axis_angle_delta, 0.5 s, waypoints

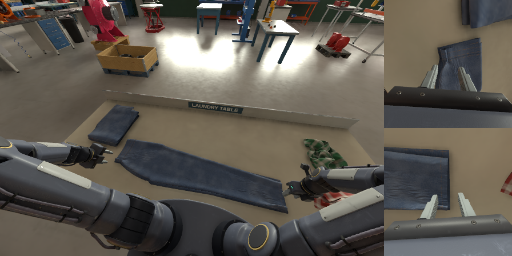R 310 -429 888, 0 3 -100, 5 -100 -3, 43. L 294 543 943, 42 0 -91, 88 -26 41, 44. Base. Head 11 49. Camera 48 16 1583, 65 13 -75, 20 -98 0

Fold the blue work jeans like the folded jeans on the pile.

right position: 0.9 1.2 0.1; rotation: 0.68 0.17 -0.72 3.5
left position: 0.0 0.0 0.0
